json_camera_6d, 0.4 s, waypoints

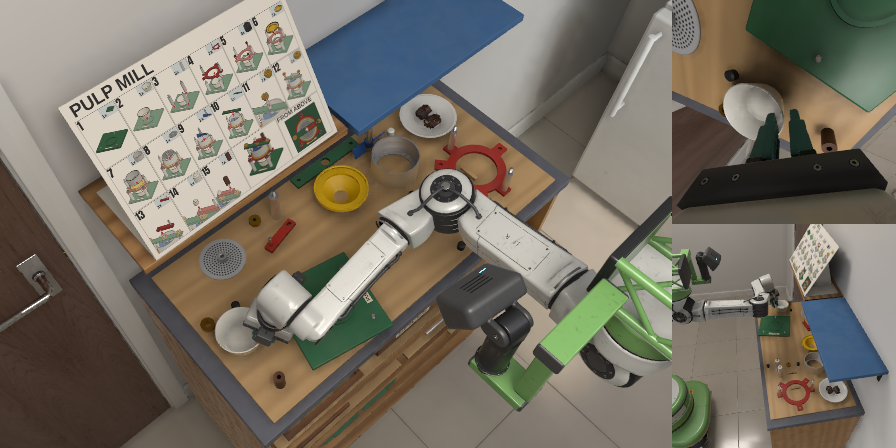R -147 227 1369, -24 44 86, 92 40 5, 19. Base. Camera 1359, 0 -53 -85
{"arm": {"position": [-0.147, 0.227, 1.369], "rotation": [0.322, -0.804, 0.499, 0.916, 0.399, 0.051], "gripper": 0.019}, "base": [0.000, 0.000, 0.000]}

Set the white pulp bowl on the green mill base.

{"arm": {"position": [-0.156, 0.239, 1.400], "rotation": [0.322, -0.803, 0.502, 0.913, 0.403, 0.058], "gripper": 0.019}, "base": [0.000, 0.000, 0.000]}
